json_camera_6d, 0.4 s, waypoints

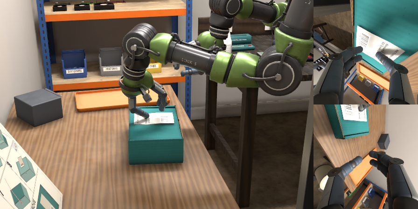R 77 -112 1358, -76 61 21, -64 -69 -33, 16, tips 0 -17 145, 12 16 146, -12 16 147. L -6 9 1259, 42 58 70, -85 53 7, 31, tips 0 33 149, 12 -15 147, -12 -15 147. Base. Camera 596, -2 -92 -38
{"right": {"position": [0.077, -0.112, 1.358], "rotation": [0.058, 0.382, -0.922, -0.644, -0.692, -0.327], "gripper": 0.016, "thumb": [0.000, -0.017, 0.145], "index": [0.012, 0.016, 0.146], "middle": [-0.012, 0.016, 0.147]}, "left": {"position": [-0.006, 0.009, 1.259], "rotation": [0.328, 0.617, -0.715, -0.846, 0.528, 0.068], "gripper": 0.031, "thumb": [0.000, 0.033, 0.149], "index": [0.012, -0.015, 0.147], "middle": [-0.012, -0.015, 0.147]}, "base": [0.000, 0.000, 0.000]}

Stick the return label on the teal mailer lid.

{"right": {"position": [0.075, -0.134, 1.380], "rotation": [0.049, 0.384, -0.922, -0.605, -0.724, -0.333], "gripper": 0.016, "thumb": [0.000, -0.018, 0.145], "index": [0.012, 0.016, 0.146], "middle": [-0.012, 0.016, 0.147]}, "left": {"position": [0.000, 0.027, 1.266], "rotation": [0.332, 0.608, -0.721, -0.838, 0.540, 0.069], "gripper": 0.015, "thumb": [0.000, 0.016, 0.146], "index": [0.012, -0.015, 0.147], "middle": [-0.012, -0.015, 0.147]}, "base": [-0.001, 0.000, 0.000]}
